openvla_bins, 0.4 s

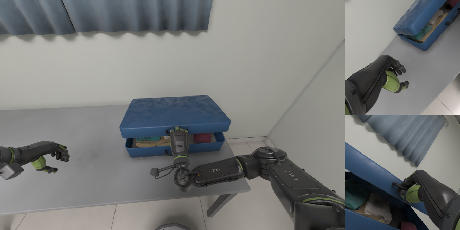R 7 89 608, -7 -17 98, -3 -99 -17, 0, tips 14 49 120, 23 48 124, 4 49 124, -12 45 121, -28 56 110. L -416 180 462, 0 75 67, -22 65 -73, 26, tips 15 -26 125, 21 -67 126, 4 -67 126, -13 -67 121, -28 -69 109. Base. Head -7 42. Camera 1434, 0 -74 -67

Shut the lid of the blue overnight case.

129 146 138 132 126 129 0 128 128 128 128 129 129 128 128 128 128 128 128 128 129 128 128 128 128 128 128 128 70 128 128 128 128 128 128 128 128 128 128 128 128 128 128 128 128 128 128 128 128
